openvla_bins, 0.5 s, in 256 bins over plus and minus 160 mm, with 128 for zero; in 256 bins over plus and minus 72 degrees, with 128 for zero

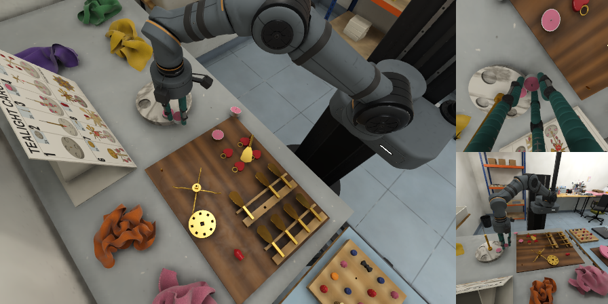R -155 -114 760, -9 45 89, 66 69 -28, 36. Base. Camera 700, 8 -45 -89

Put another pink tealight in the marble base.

129 55 164 128 135 144 55 128 128 128
